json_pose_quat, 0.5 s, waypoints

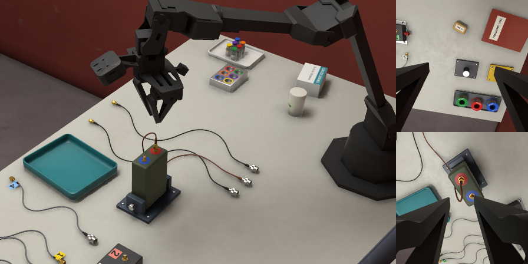R 420 -136 1026, 2 0 -100, -83 56 -2, 24. L 397 470 1119, -3 -7 -100, 1 100 -7, 66. Camera -73 715 1734, 34 -72 -60, -88 -47 6
{"right": {"position": [0.420, -0.136, 1.026], "rotation": [0.006, -0.470, 0.883, -0.006], "gripper": 0.024}, "left": {"position": [0.397, 0.470, 1.119], "rotation": [0.016, -0.006, -0.999, 0.033], "gripper": 0.066}}

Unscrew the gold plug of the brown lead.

{"right": {"position": [0.422, -0.137, 0.982], "rotation": [-0.002, -0.463, 0.886, -0.002], "gripper": 0.025}, "left": {"rotation": [0.016, -0.005, -0.999, 0.032]}}
